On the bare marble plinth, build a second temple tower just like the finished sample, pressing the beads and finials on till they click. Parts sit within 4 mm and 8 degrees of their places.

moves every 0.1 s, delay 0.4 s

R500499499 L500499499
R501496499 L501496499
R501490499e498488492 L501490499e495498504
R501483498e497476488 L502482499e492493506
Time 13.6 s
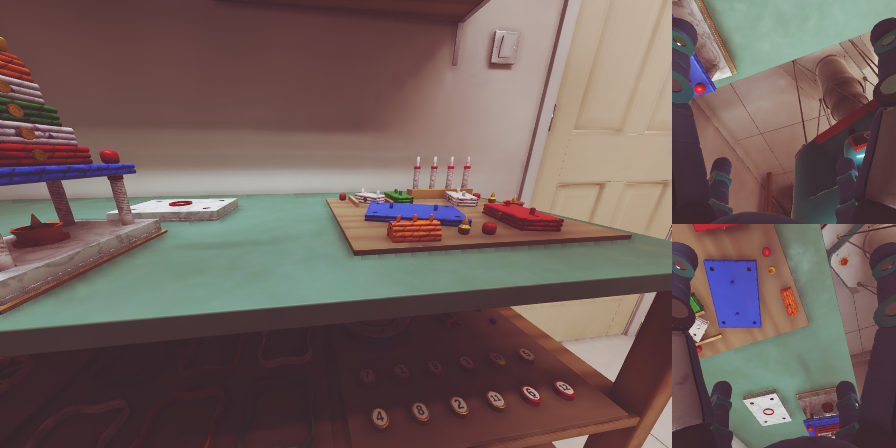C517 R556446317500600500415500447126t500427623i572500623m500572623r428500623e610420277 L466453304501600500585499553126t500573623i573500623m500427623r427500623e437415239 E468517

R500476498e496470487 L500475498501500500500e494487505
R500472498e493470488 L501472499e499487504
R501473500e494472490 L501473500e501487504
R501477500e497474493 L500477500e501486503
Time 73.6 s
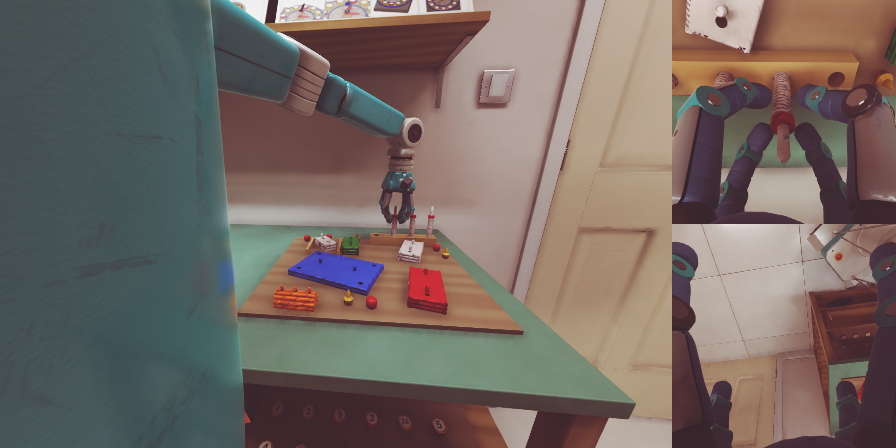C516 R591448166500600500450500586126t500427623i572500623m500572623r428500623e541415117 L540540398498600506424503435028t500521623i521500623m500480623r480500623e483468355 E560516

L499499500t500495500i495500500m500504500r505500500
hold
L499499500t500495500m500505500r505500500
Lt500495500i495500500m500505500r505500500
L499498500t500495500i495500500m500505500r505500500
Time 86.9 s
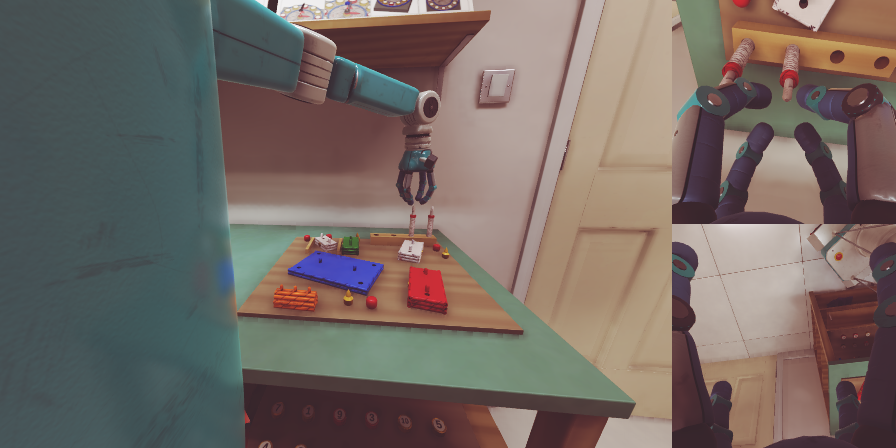C516 R591448166500600500450500586126t500427623i572500623m500572623r428500623e541415118 L552525397509599511431514429027t500521623i520500623m500480623r480500623e487463353 E560516

L499527499499500500500
L500527499
L500520499
L499512499
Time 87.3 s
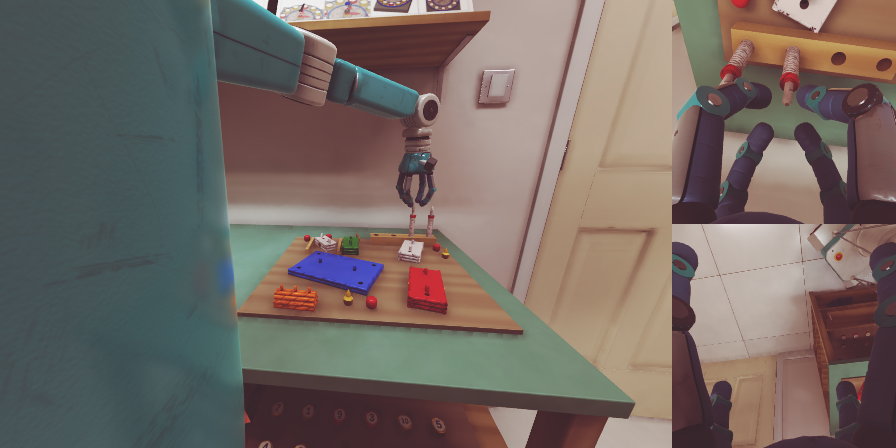C516 R591448166500600500450500586126t500427623i572500623m500572623r428500623e541415118 L552529397509599511431514429027t500521623i520500623m500480623r480500623e487466354 E560516

L499505500
hold
hold
L499499499
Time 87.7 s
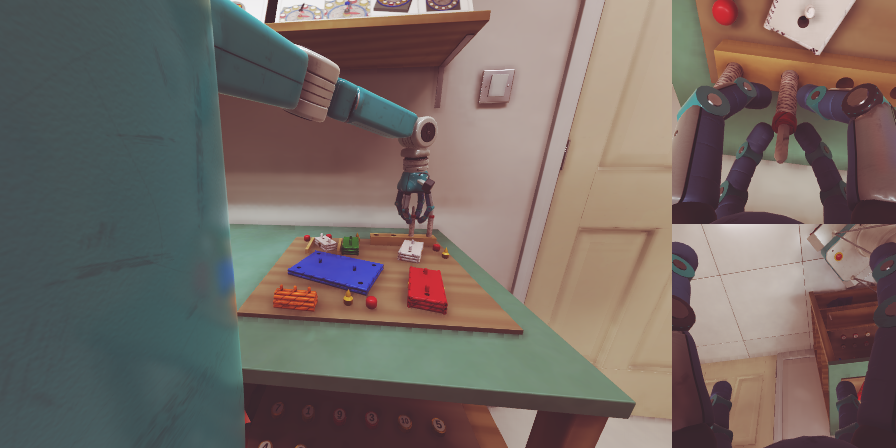C516 R591448166500600500450500586126t500427623i572500623m500572623r428500623e541415118 L552540397509599510431514429027t500521623i520500623m500480623r480500623e488471354 E560516

hold
hold
hold
Lt500498500i498500500m500501500r502500500
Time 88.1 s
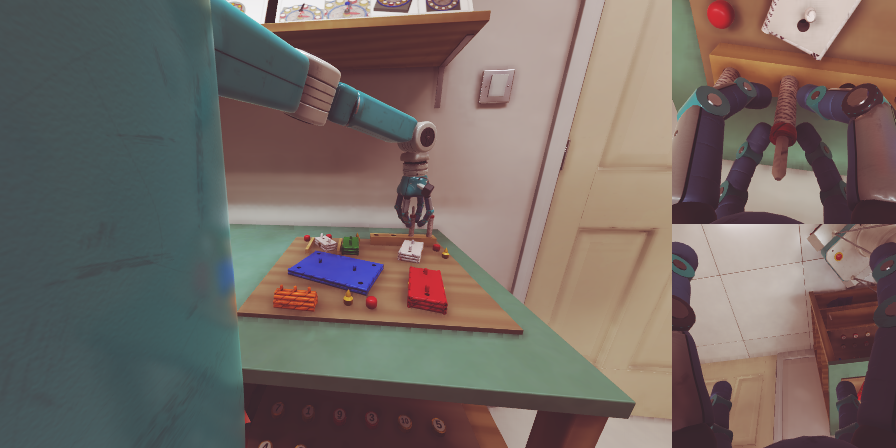C516 R591448166500600500450500586126t500427623i572500623m500572623r428500623e541415118 L552541397509599510431514429027t500521623i520500623m500480623r480500623e488472354 E560516

L500499500t500496500i495500500m500504500r504500500
hold
L499498499t500496500i495500500m500504500r504500500
Lt500496500i495500500m500504500r504500500
Lt500496500i495500500m500504500r504500500
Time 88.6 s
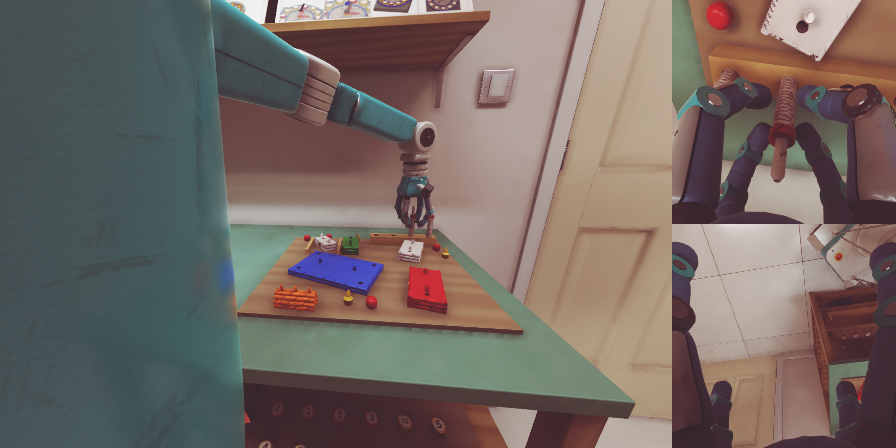C516 R591448166500600500450500586126t500427623i572500623m500572623r428500623e541415118 L552541397509599510431514429025t500519623i519500623m500481623r481500623e488472354 E560516

L500498500t500496500i495500500m500504500r505500500
Lt500496500i495500500m500504500r505500500
Lt500496500i494500500m500504500r505500500
Lt500498499i496500498m500503499r504500498
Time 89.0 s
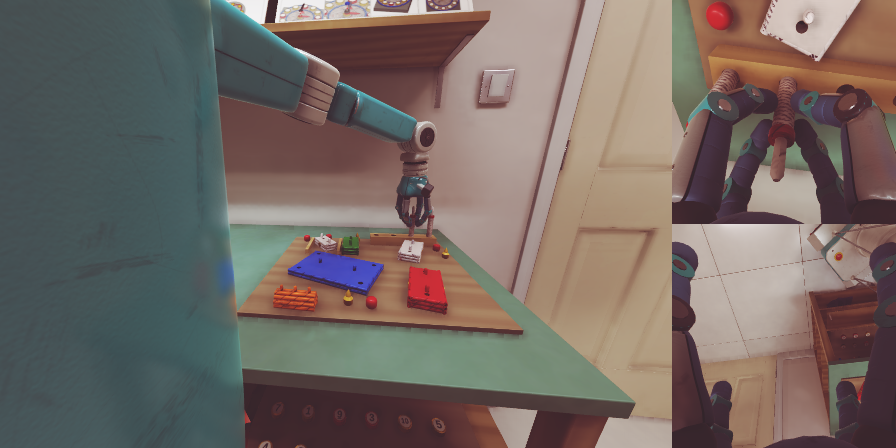C516 R591448166500600500450500586126t500427623i572500623m500572623r428500623e541415118 L552541397509599510431514429015t500514623i513500623m500485623r486500623e488471354 E560516

Lt500494496i488500493m500510494r511500493
Lt500489493i482500487m500517489r518500488
Lt500487492i480500486m500519488r520500487
Lt500488493i481500487m500517489r519500488
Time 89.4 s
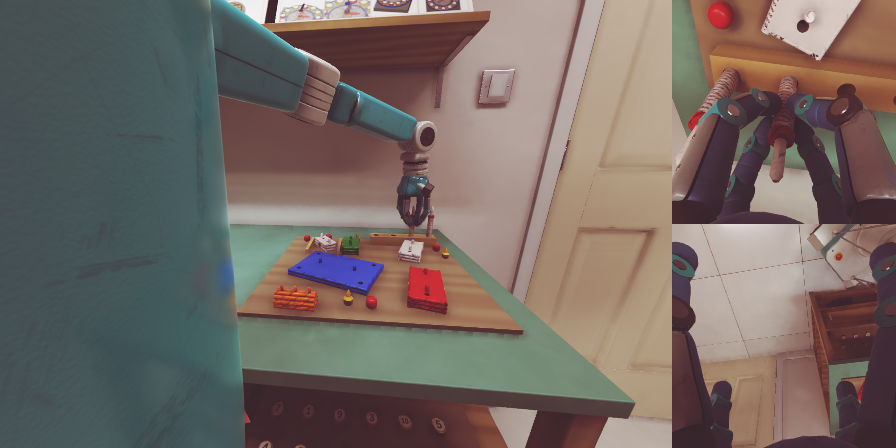C516 R591448166500600500450500586126t500427623i572500623m500572623r428500623e541415118 L552541397509599510431514429011t500512624i511500625m500487624r487500624e488471354 E560516

L499494500r519500489
L499488500i481500489
L499478500m500517490
L496470499e495481500
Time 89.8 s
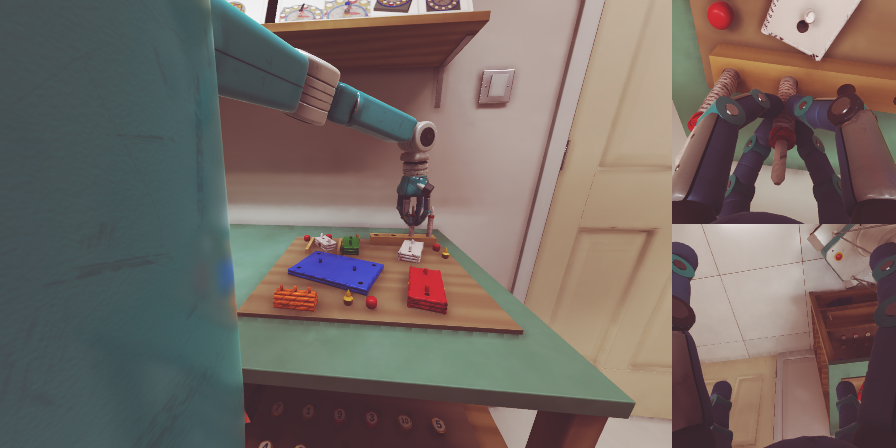C516 R591448166500600500450500586126t500427623i572500623m500572623r428500623e541415118 L552541397509599510431514429008t500511622i510500623m500489622r489500622e488471354 E560516

L483469498e479477504
L466473497500501501500
L453484496
L448495495499501501500
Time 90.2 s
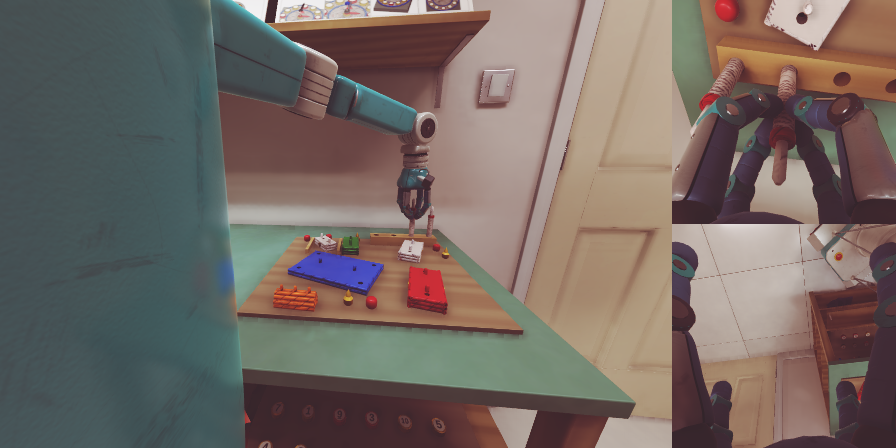C516 R591447166500600500450500586126t500427623i572500623m500572623r428500623e541415118 L552533397509599510431514429008t500511622i510500623m500489622r489500623e486467354 E560516

L446500495498502501500
L445500495
L445500495499501501500
L446500495499501501500
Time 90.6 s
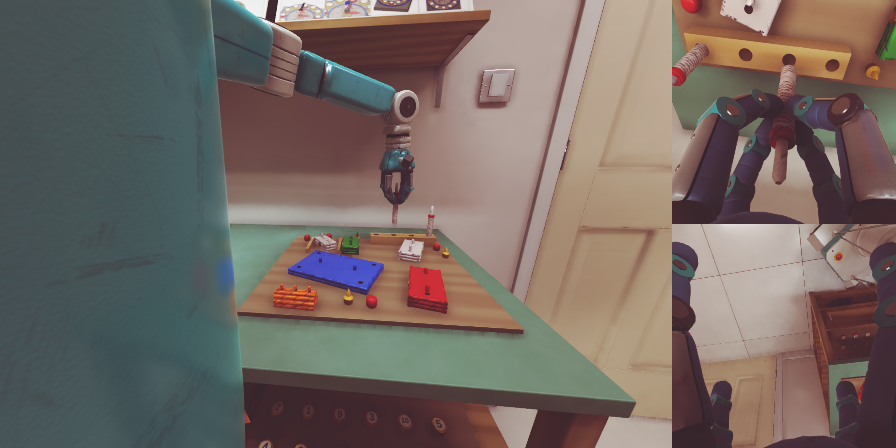C516 R591447166500600500450500586126t500427623i572500623m500572623r428500623e541415118 L534526395508599510430513430008t500511622i510500623m500489622r489500623e467459357 E560516

L446501495498502501500
L446501495
L446500495499501501500
L446500495499501502500
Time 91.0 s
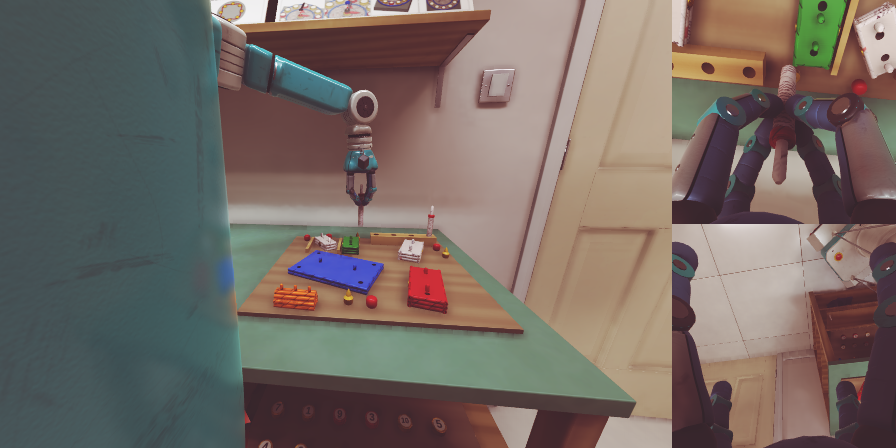C516 R591447166500600500450500586126t500427623i572500623m500572623r428500623e541415118 L511526393507599509428511431008t500511622i510500623m500489622r489500623e445457356 E560516

L446500495498502501500
L446501496498502501500
L446501495e466498477
L446500495499501501500
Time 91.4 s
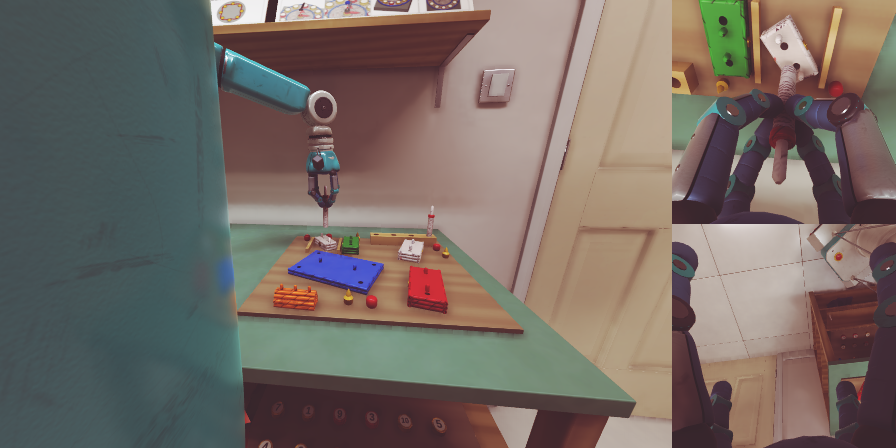C516 R591447166500600500450500586126t500427623i572500623m500572623r428500623e541415118 L487527391506600507427509433008t500511622i510500623m500489622r489500623e426455349 E560516

L446500495499501501500
L446501495498501501500
L447500495498501501500
L446500496499501501500e478501475
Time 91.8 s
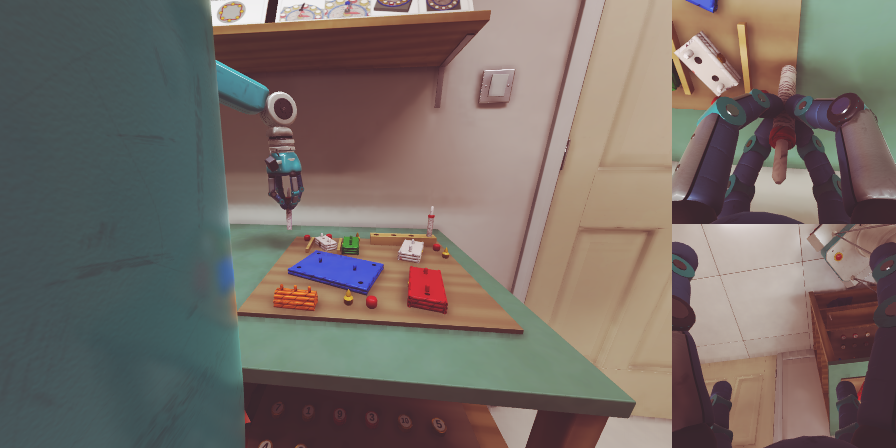C516 R591447166500600500450500586126t500427623i572500623m500572623r428500623e541415118 L464527389505600506425507434008t500511622i510500623m500489622r489500623e411454339 E560516

L446500496499502501500e480503476
L446501496
L446501495499501501500
L447500495499501501500
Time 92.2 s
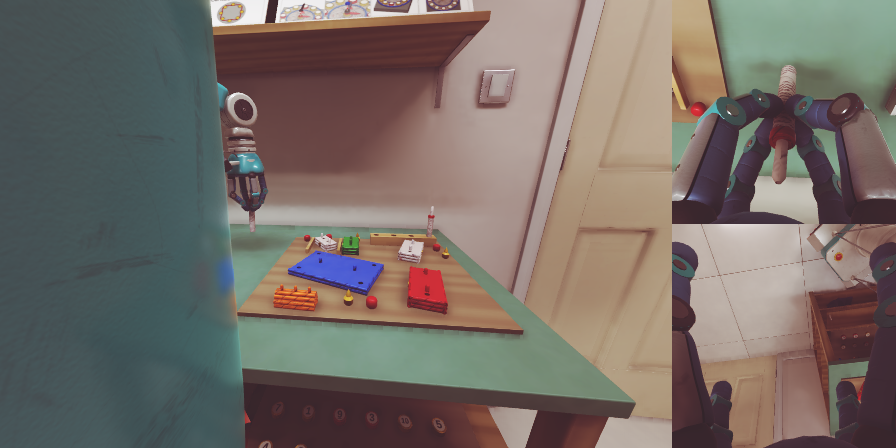C516 R591448166500600500450500586126t500427623i572500623m500572623r428500623e541415118 L441528387504600504424505435008t500511622i510500623m500489622r489500623e401453328 E560516

L449502495499501501500
L453505496499501501500e496497490
L469510498e502493499
L485514499500501501500e505493505
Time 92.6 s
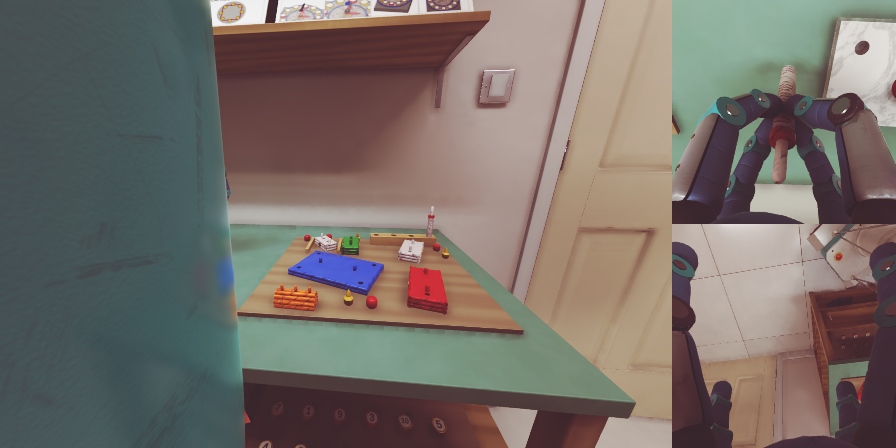C516 R591447166500600500450500586126t500427623i572500623m500572623r428500623e541415118 L417528385503600502423503437008t500511622i510500623m500489622r489500623e394453319 E560516

L495510500i481501488r519501489e504496505
L499503500
hold
hold
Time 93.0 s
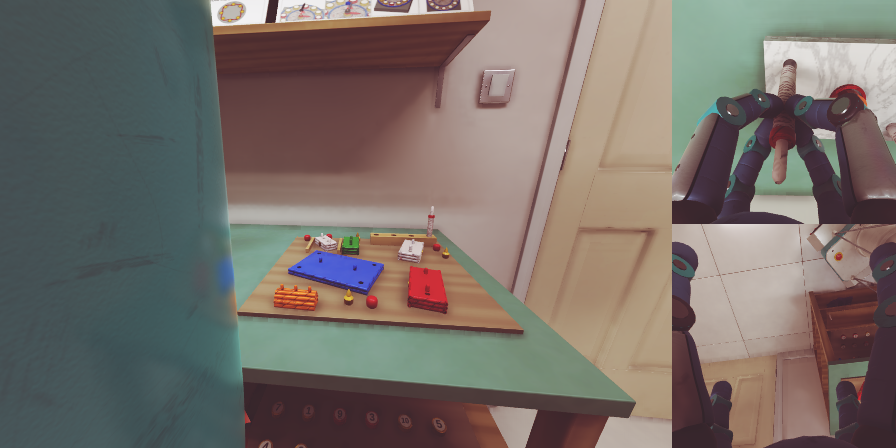C516 R591447166500600500450500586126t500427623i572500623m500572623r428500623e541415118 L403533384501600501422502438008t500511622i510500623m500489622r489500623e394452317 E560516

L501502500503500497500e499498497
L501504500506500495500e498496493
Le498498495
L500500500502500499500
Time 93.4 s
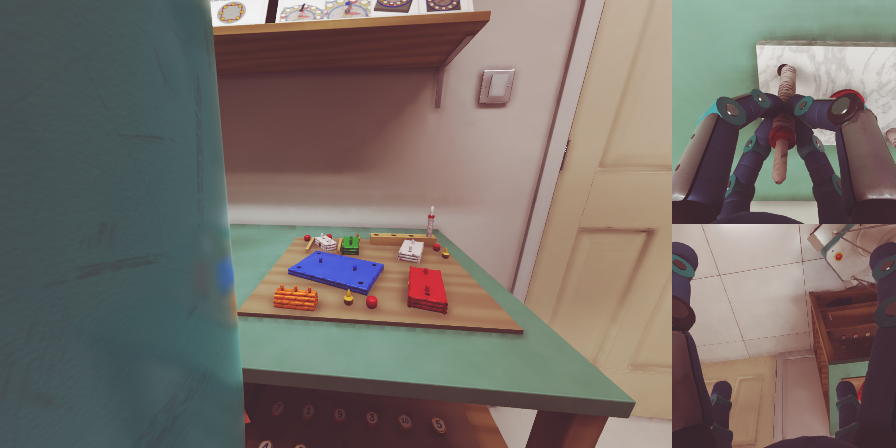C516 R591447166500600500450500586126t500427623i572500623m500572623r428500623e541415118 L403534384501600501421502438008t500511622i510500623m500489622r489500623e394451318 E560516

hold
hold
hold
L499501499500500499500e502497501
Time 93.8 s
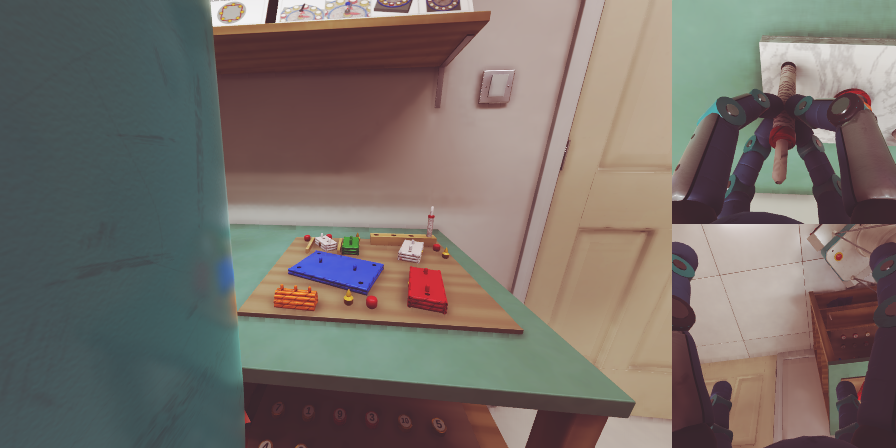C516 R591447166500600500450500586126t500427623i572500623m500572623r428500623e541415118 L403535384506600507422509439008t500511622i510500623m500489622r489500623e394450316 E560516

L499503499501500499500e502496501
L500504500e502497502
L500504500e502499503
L500505500e503499504
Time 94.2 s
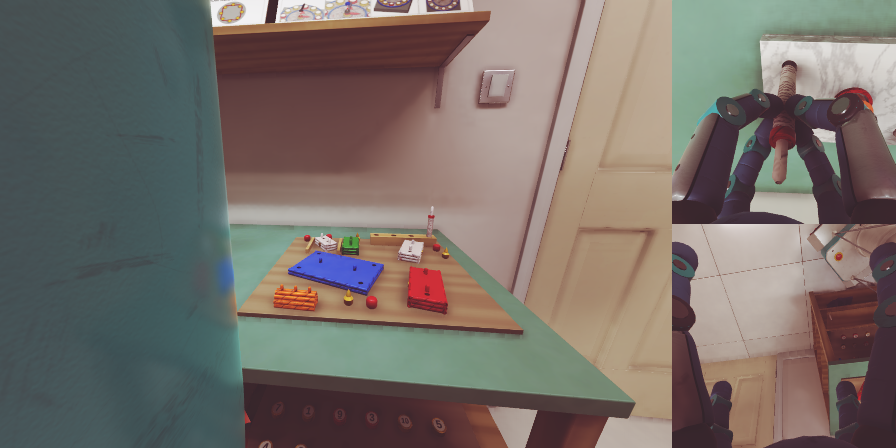C516 R591447166500600500450500586126t500427623i572500623m500572623r428500623e542415118 L403535384506600508422509439008t500511622i510500623m500489622r489500623e394450316 E560516

L500505500e503499503
L500504500e502499503
L500504500e502499503
L500505500i480501488m500516491r519501489e502500504
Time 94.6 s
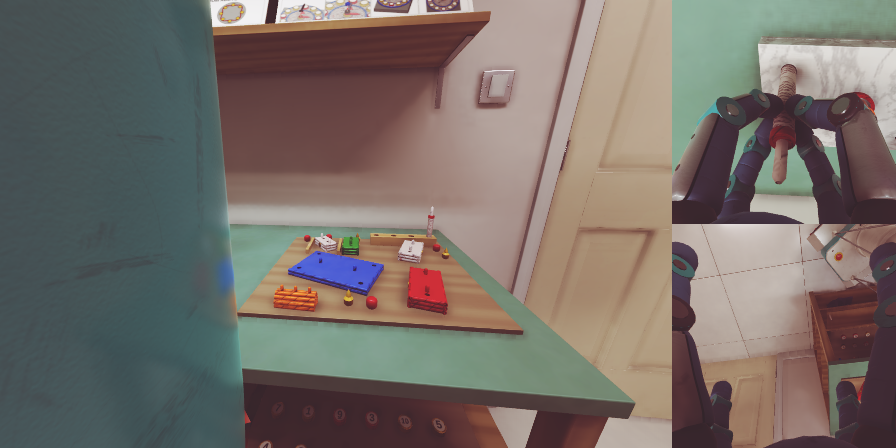C516 R591448166500600500450500586126t500427623i572500623m500572623r428500623e542415118 L403538384506599508422510439008t500511622i510500623m500489622r489500623e395449317 E560516

L500505500e503500504
L500504500e503499504
L499505499e502500504
L500506500e502500504
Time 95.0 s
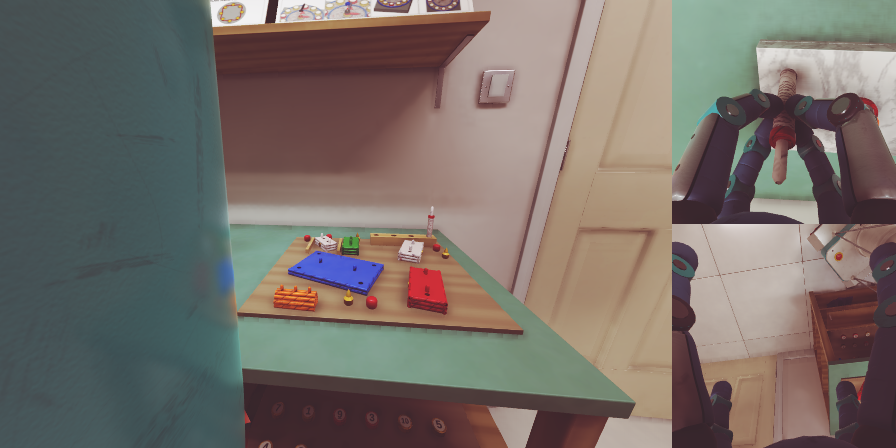C516 R591447166500600500450500586126t500427623i572500623m500572623r428500623e541415118 L403540384506599508422510439008t500511622i510500623m500489622r489500623e396449319 E560516

L500499501
L499499500
Li480501487r519501488
hold
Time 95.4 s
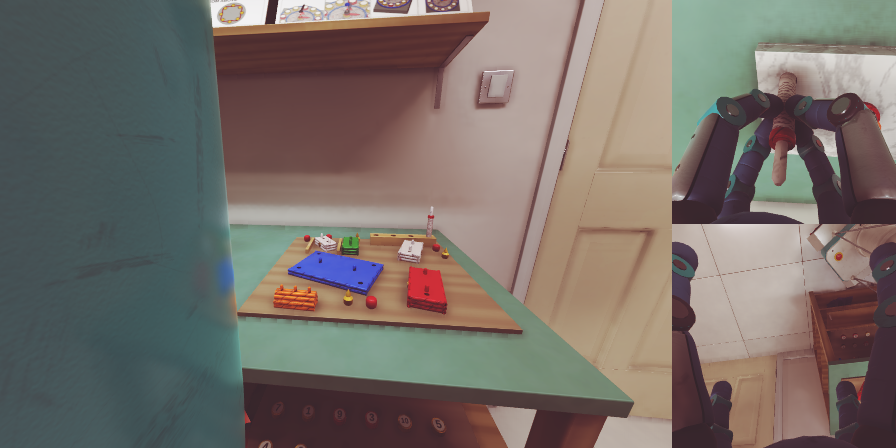C516 R591448166500600501450500586126t500427623i572500623m500572623r428500623e541415118 L403541384507599509422511439008t500511622i510500623m500489622r489500623e397449320 E560516

hold
hold
L500499500t500493496i487501492m500511494r513501493
Lt500498499i497500499m500503499r503500499
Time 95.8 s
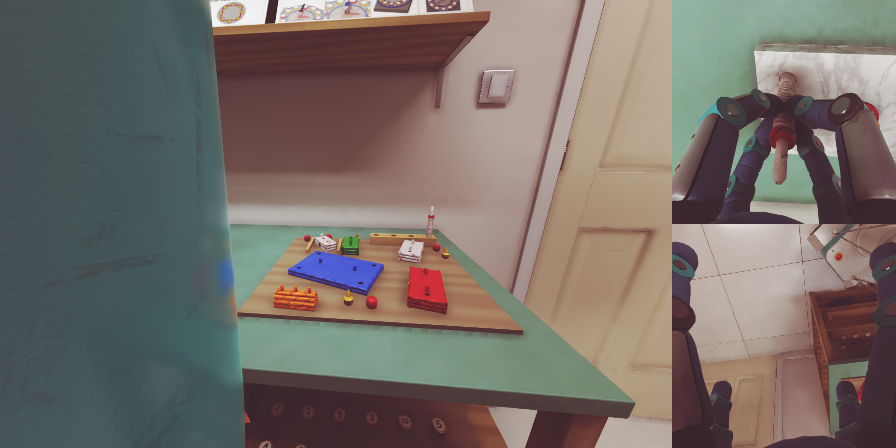C516 R591448166500600500450500586126t500427623i572500623m500572623r428500623e541415118 L403541384506599508422510439008t500511622i510500623m500489622r489500623e397448320 E560516

Lt500501500i501500500m500499500r499500500
Lt500502500i502500500m500498500r498500500
Lt500503500i503500500m500497500r497500500
L500499500t500505500i507500500m500495500r495500500
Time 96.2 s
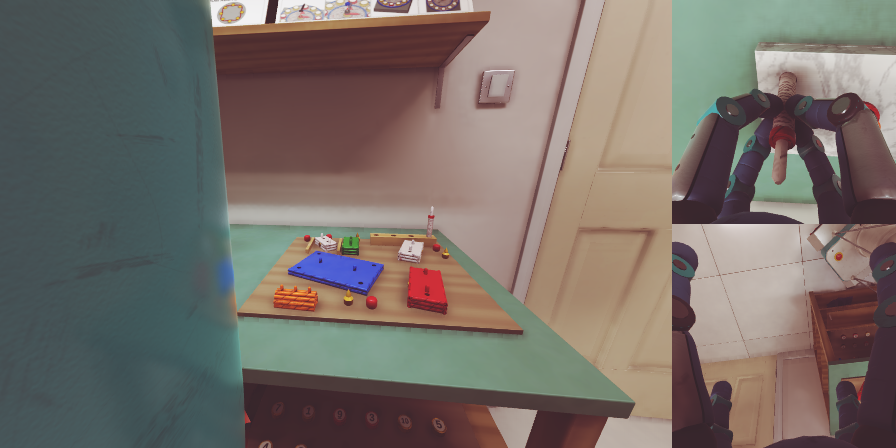C516 R591448166500600500450500586126t500427623i572500623m500572623r428500623e541415118 L403541384506599508422510439009t500511622i511500623m500489622r488500623e397448319 E560516

L500495500t500507500i508500500m500493500r493500500
L500489500
L500480500t500503501
L501470500m500498501
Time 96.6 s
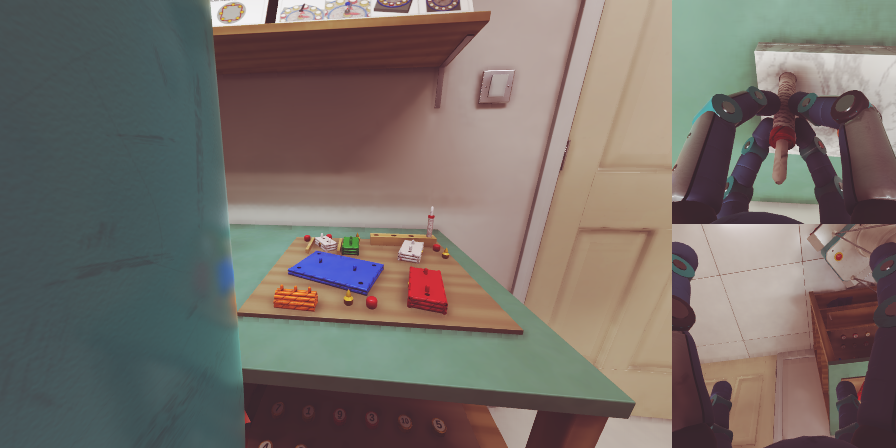C516 R591448166500600500450500586126t500427623i572500623m500572623r428500623e541415118 L403541384506599508422510439016t500515622i514500623m500485623r485500623e397448319 E560516

L505460500499499500500
L511457501498499501500t500501500
L526476504498499502500
L541500507497498502500
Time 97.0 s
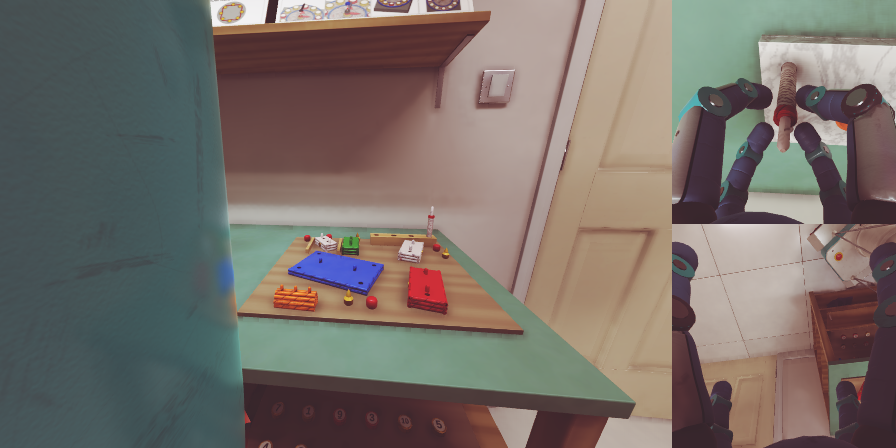C516 R591448166500600500450500586126t500427623i572500623m500572623r428500623e541415118 L403533384506599508422510439027t500520623i520500623m500480623r480500623e396446316 E560516

L549516509497498502500
L549520508497499502500
L546522507497499502500
L541522506497498502500
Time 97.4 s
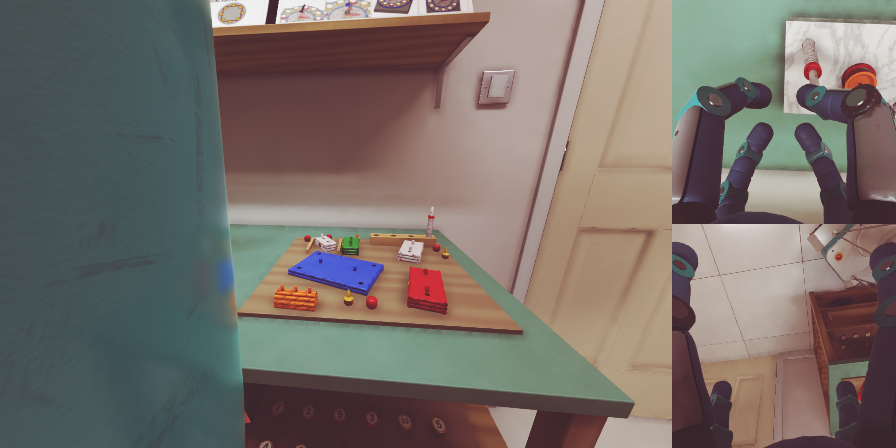C516 R591448166500600500450500586126t500427623i572500623m500572623r428500623e541415118 L414523386504600505423507437028t500521623i521500623m500479623r479500623e399442318 E560516

L526522504
L512519502
L502511500500500500500
hold
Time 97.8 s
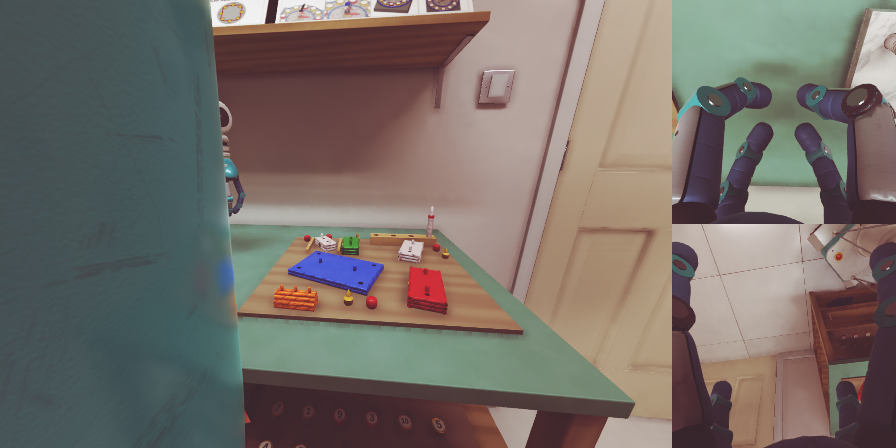C516 R591448166500600500450500586126t500427623i572500623m500572623r428500623e541415118 L434533389501600501424501435028t500521623i521500623m500479623r479500623e407445331 E560516

L500499500
hold
B500500499
B500500489
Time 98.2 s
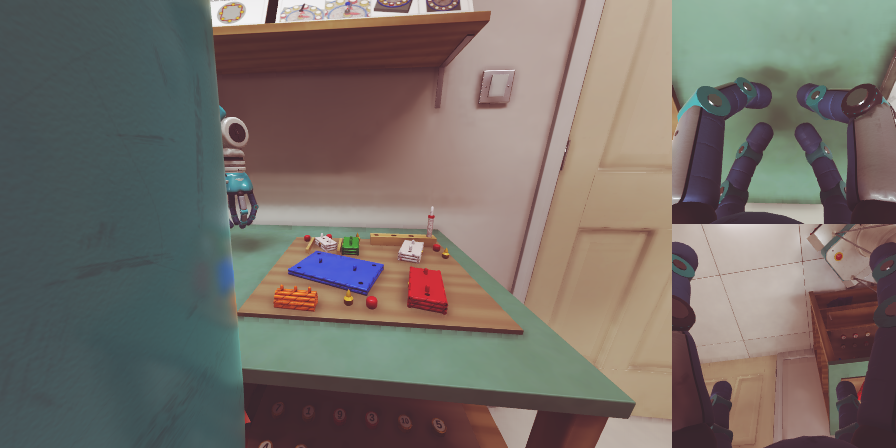C516 R591448166500600500450500586126t500427623i572500623m500572623r428500623e541415118 L437539389500600500425500434028t500521623i521500623m500479623r479500623e410447334 E560516

B500500472
R499499499 L501499500 B500500456
B500499452
L501499500 B500499459
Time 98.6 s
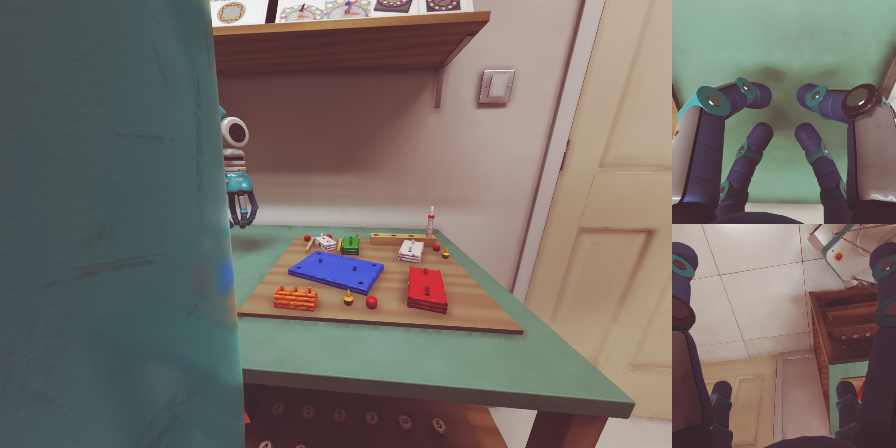C516 R591448166500600500450500586126t500427623i572500623m500572623r428500623e541415118 L437539389500600500425500434028t500521623i521500623m500479623r479500623e410447334 E560516

B500498476
L499499500
R500499500 L497499499
hold
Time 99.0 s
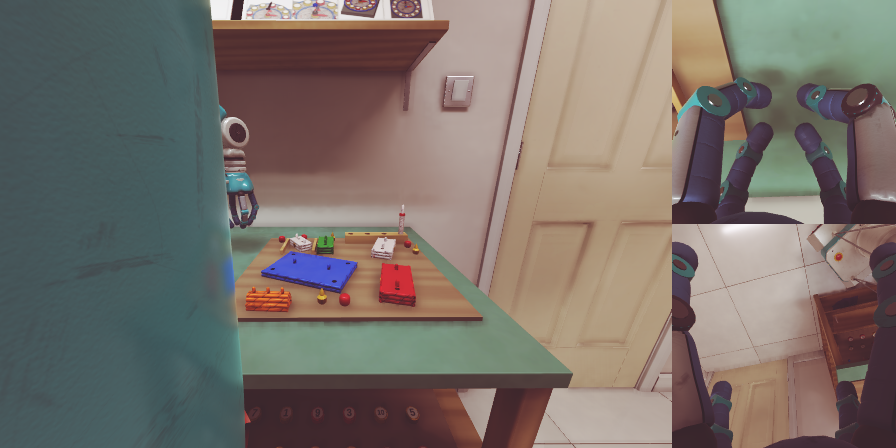C516 R591448166500600500450500586126t500427623i572500623m500572623r428500623e541415117 L437538389500600500424501434028t500521623i521500623m500479623r479500623e410447334 E559516

hold
hold
L502489500 B500500500
L506480501
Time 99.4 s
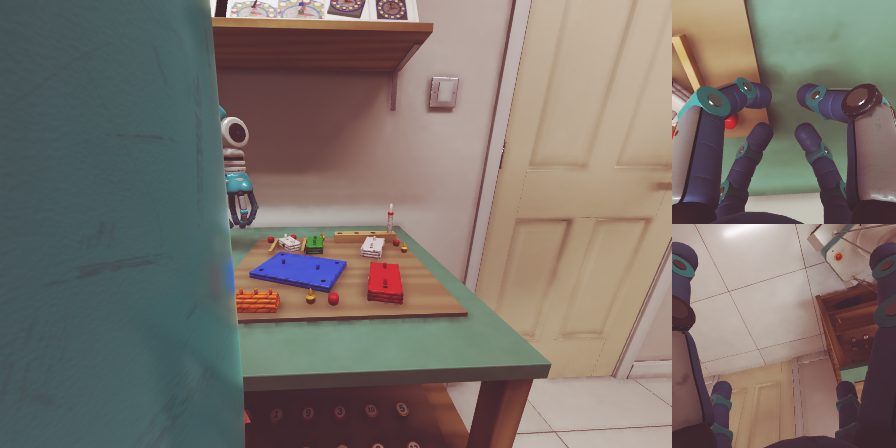C516 R591448166500600500450500586126t500427623i572500623m500572623r428500623e542415118 L437539389500600500424501434028t500521623i521500623m500479623r479500623e410447334 E560516

L520478503501499500500
L536481506502498500500
L548487507502498500500
L551491508502498500500
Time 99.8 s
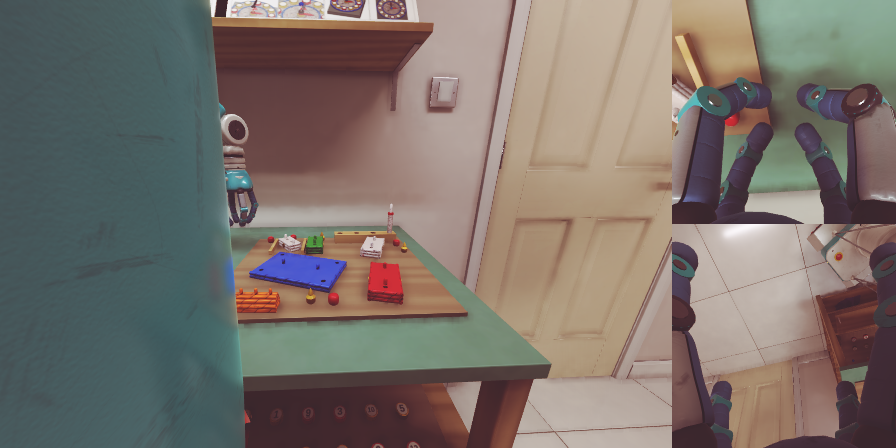C516 R591448166500600500450500586126t500427623i572500623m500572623r428500623e541415118 L438535389501600500424501434028t500521623i521500623m500479623r479500623e409446333 E560516

L552493508502498499500
L552493508502498499500
L553493508502498500500
L553493508502498500500
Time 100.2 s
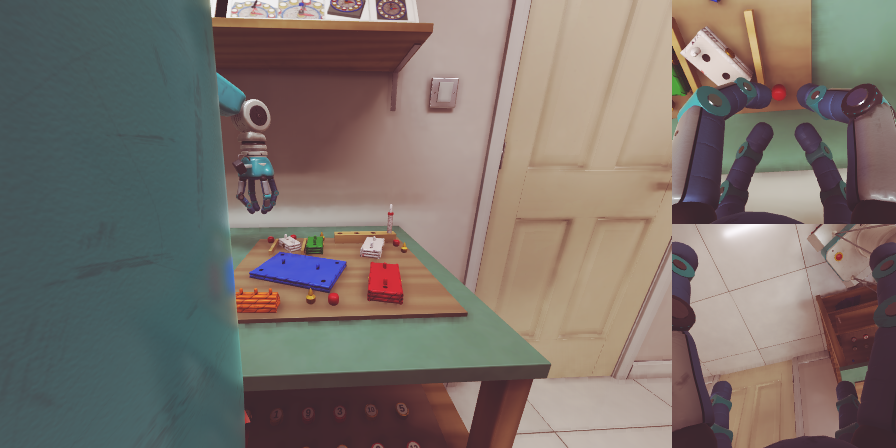C516 R591448166500600500450500586126t500427623i572500623m500572623r428500623e541415118 L456529392501600503426502432028t500521623i521500623m500479623r479500623e414449339 E560516

L552493507502498499500
L552493507502499499500
L552493508503499499500
L553493508503498499500e541512515
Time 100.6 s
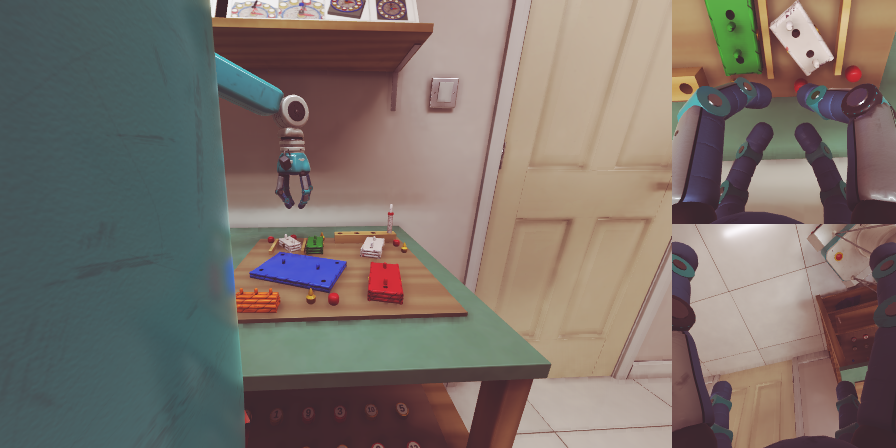C516 R591448166500600500450500586126t500427623i572500623m500572623r428500623e541415117 L479527396501600505429505430028t500521623i521500623m500479623r479500623e425455348 E560516

L552493508502498499500
L552492507502498500500
L552493507503498500500
L552493508503498499500
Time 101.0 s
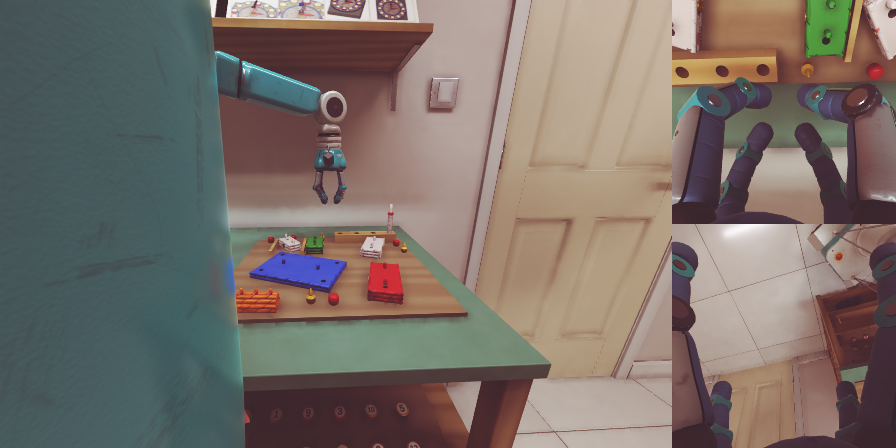C516 R591448166500600500450500586126t500427623i572500623m500572623r428500623e541415117 L502524399502600508431508428028t500521623i521500623m500479623r479500623e441462356 E560516

L551494508502498499500
L546497506502498499500
L531506504
L514512502
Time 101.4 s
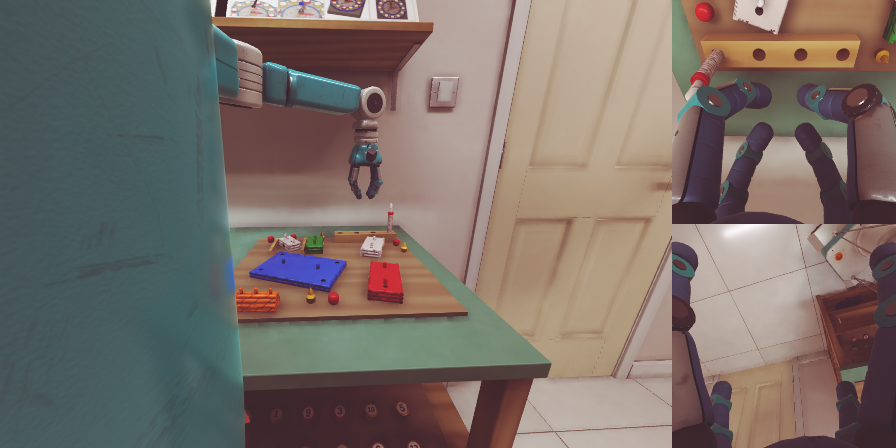C516 R591447166500600500450500586126t500427623i572500623m500572623r428500623e541415118 L525522403503599511433510427028t500521623i521500623m500479623r479500623e462466359 E560516

L503510501
L500503500501500499500
hold
hold
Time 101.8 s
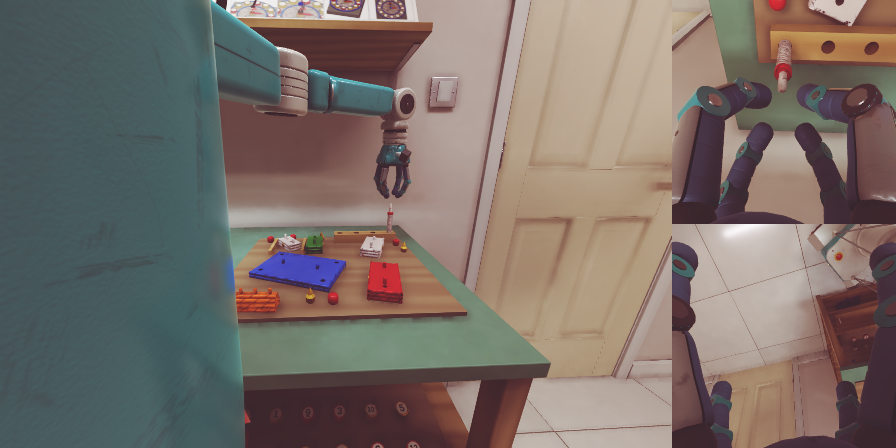C516 R591447166500600500450500586126t500427623i572500623m500572623r428500623e541415118 L539524405503599513434511425028t500521623i521500623m500479623r479500623e477470357 E559516

hold
hold
hold
L499498499
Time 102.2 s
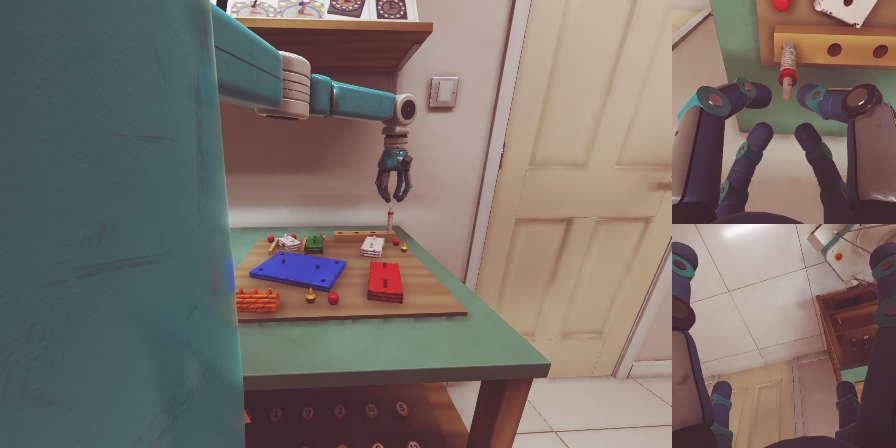C516 R591447166500600500450500586126t500427623i572500623m500572623r428500623e541415118 L539525405504599513434512426028t500521623i521500623m500479623r479500623e477471357 E560516

hold
hold
hold
L499509500
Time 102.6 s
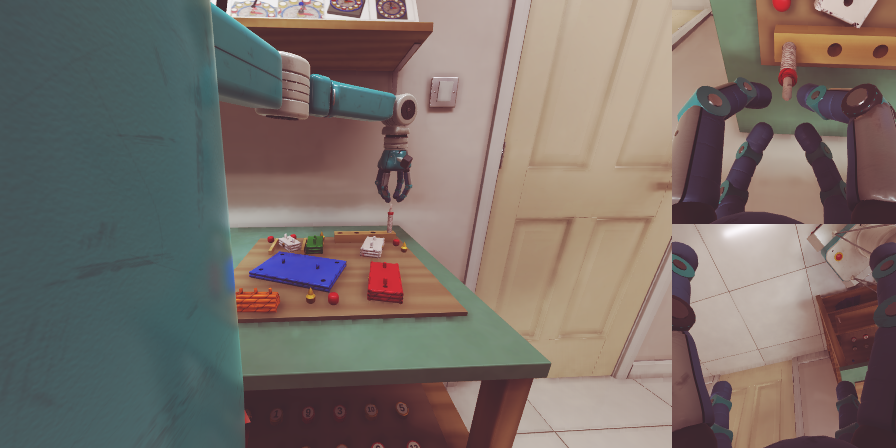C516 R591447166500600500450500586126t500427623i572500623m500572623r428500623e541415118 L539525405504599513434512426028t500521623i521500623m500479623r479500623e477470357 E560516

L499520500
L499528500500500501500e503511500
L499529500e502510499
L499523499
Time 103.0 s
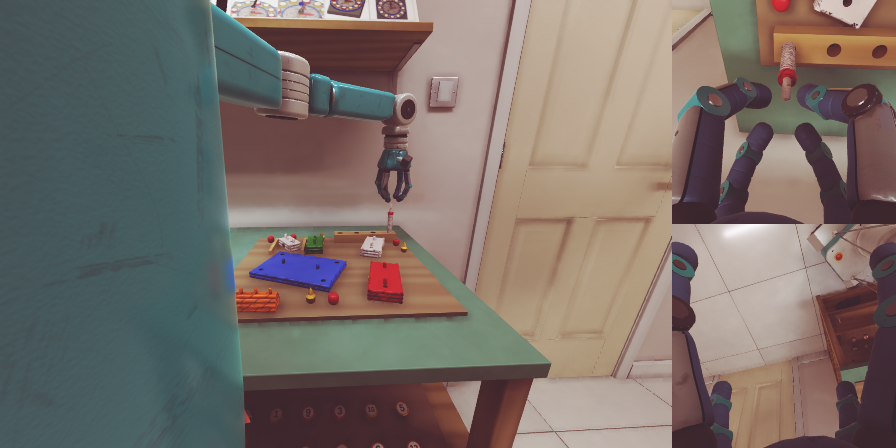C516 R591447166500600500450500586126t500427623i572500623m500572623r428500623e541415118 L539526405504599513434513426028t500521623i521500623m500479623r479500623e477471357 E560516

L499516499
L500507500
hold
hold
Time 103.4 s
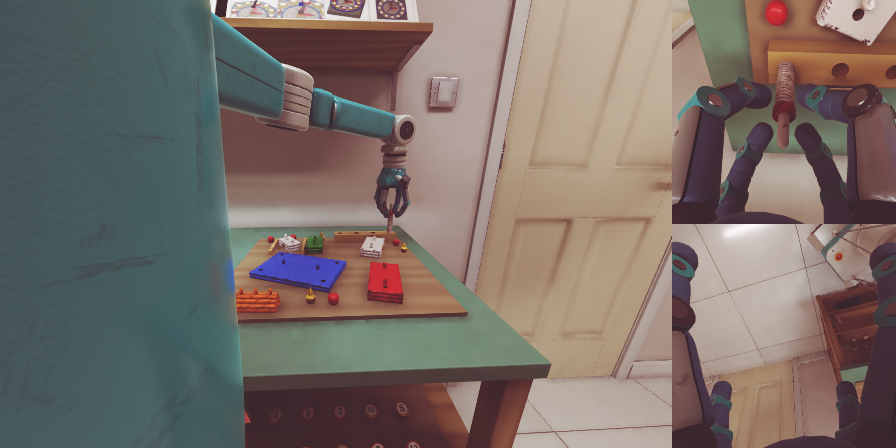C516 R591447166500600500450500586126t500427623i572500623m500572623r428500623e541415118 L538538405502599513434512425028t500521623i521500623m500479623r479500623e478476357 E560516

hold
L499499500t500495500i495500500m500506500r505500500
hold
Lt500495500i495500500m500506500
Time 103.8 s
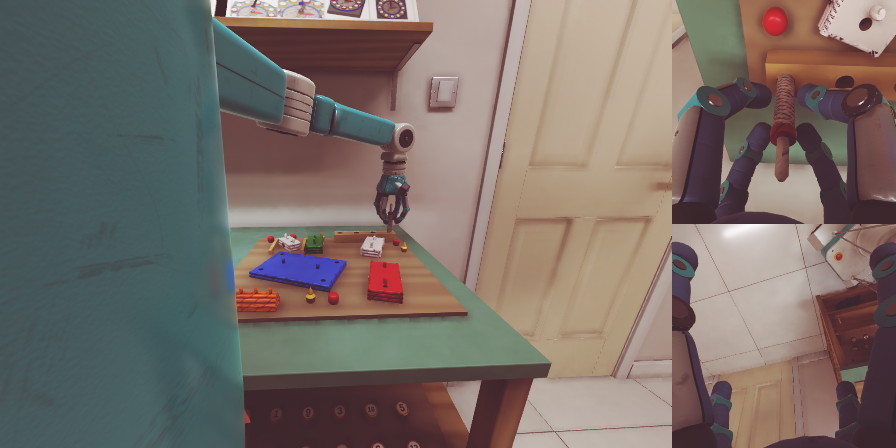C516 R591447166500600500450500586126t500427623i572500623m500572623r428500623e541415118 L539540405503599513434512426028t500521623i521500623m500479623r479500623e478477357 E560516

Lt500495500i494500500m500506500r505500500
Lt500495500i494500500m500506500r505500500
Lt500495500i494500500m500506500r505500500
Lt500495500i494500499m500507499r505500500
